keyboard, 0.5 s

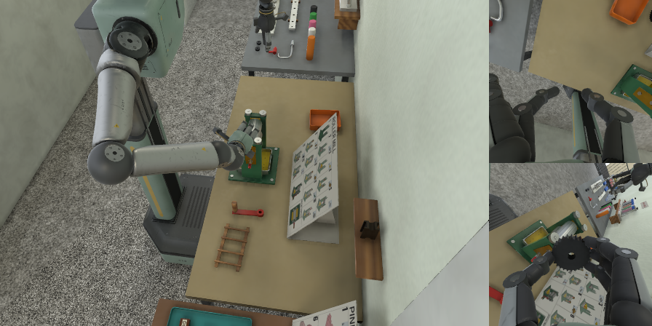R -45 954 872, 14 54 83, 54 -74 39, 53, tips 0 -34 145, 23 28 146, 0 36 147, -23 29 146. L 50 953 1412, 0 100 -1, 17 -1 -99, 34, tips 0 27 145, 23 -103 129, 0 -25 147, -23 -101 131. Base. Camera 1277, -4 78 62, 100 5 0

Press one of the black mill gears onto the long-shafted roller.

R> a3 f102 s63 i21 e7 j14 x15
